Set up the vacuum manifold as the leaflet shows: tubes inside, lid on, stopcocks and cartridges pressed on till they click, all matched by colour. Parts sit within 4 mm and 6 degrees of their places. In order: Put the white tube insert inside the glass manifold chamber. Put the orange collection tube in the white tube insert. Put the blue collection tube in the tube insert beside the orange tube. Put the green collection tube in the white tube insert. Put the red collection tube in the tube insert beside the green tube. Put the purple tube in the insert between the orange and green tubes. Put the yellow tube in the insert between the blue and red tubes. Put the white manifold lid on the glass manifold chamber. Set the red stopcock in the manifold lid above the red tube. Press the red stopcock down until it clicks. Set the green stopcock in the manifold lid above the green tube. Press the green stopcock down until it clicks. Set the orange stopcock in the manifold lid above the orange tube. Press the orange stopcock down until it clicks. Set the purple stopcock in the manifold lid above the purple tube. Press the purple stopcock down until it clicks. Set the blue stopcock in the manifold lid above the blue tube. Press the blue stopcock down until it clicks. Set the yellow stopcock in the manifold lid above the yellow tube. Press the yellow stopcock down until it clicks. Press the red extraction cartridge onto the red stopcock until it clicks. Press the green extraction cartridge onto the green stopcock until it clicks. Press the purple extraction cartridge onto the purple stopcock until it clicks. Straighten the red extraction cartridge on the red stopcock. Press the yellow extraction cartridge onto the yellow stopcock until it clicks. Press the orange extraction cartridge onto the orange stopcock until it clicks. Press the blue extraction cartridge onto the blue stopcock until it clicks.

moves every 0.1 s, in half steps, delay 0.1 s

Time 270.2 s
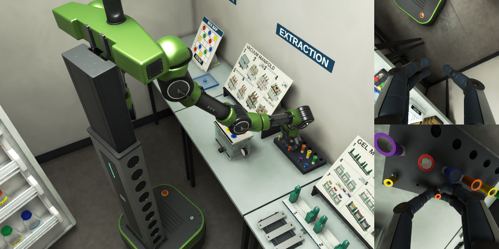C545 R607820522514598489579482441012t500487646i512519646m488514647e531741497 L375798632513599496405514530022t500520646i512481646m488482646e399763547

Rm500498500
Rm500497500
R499496498
R497476499500504500500t500501499
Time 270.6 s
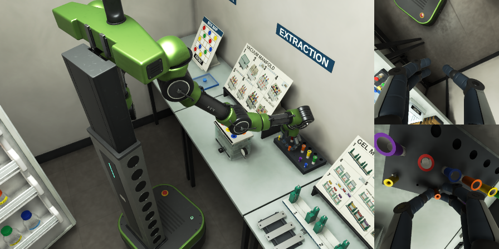C545 R607820522514598489579482441012t500487646i512519646m488512647e532741497 L375798632513599496405514530022t500520646i512481646m488482646e399763547

R496454500500510500500m500497500
R485438501501520502500t500502499
R474432504501532502500
R459434505503540501500t500503500m500495499
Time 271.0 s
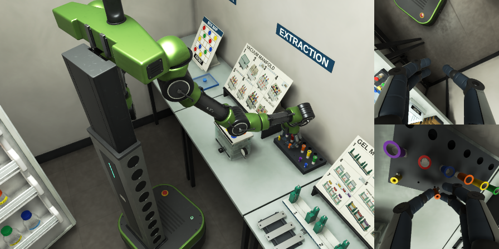C545 R606812522513599488574483434011t500487645i512519646m488512648e527745496 L375798632513599496405514530022t500520646i512481646m488482646e399763547

R451438506502544499500m500495498
R443446507502544499500
R439450508500544500500
R434454508501544502500
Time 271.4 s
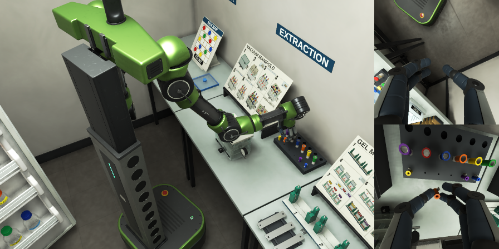C545 R597802523510599487553483417010t500488646i512519646m488510648e516752494 L375798632513599496405514530022t500520646i512481646m488482646e399763547

R433456508503544501500
R432460507503544501500
R430462507502544499500
R430464507500544500500
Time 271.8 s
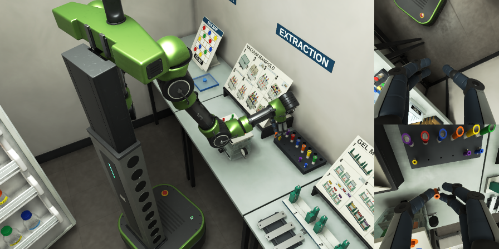C545 R585794525505599486529485405010t500488646i512519646m488510647e505758492 L375798632513599496405514530022t500520646i512481646m488482646e399763547

R429466510500544500500
R429466510503544501500
R428468508502544499500
R427470506502544499500
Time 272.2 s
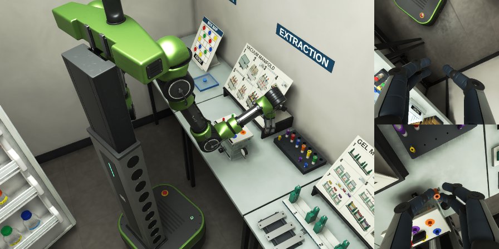C545 R572788527502599485501485401010t500488646i512519646m488510647e495761490 L375798632513599496405514530022t500520646i512481646m488482646e399763547

R427470506500544500500
R426472507500544500500
R426474509502544499500
R426480509502542499500
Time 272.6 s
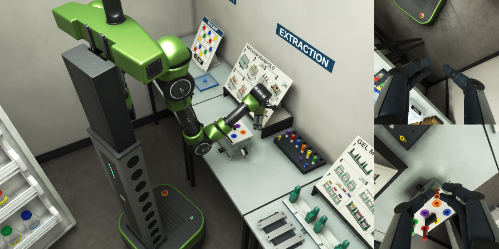C545 R559783528498599486474486404010t500488646i512519646m488510647e484764487 L375798632513599496405514530022t500520646i512481646m488482646e399763547

R430488507502540499500
R448508505500530500500
R470524501500520500500
R487524499
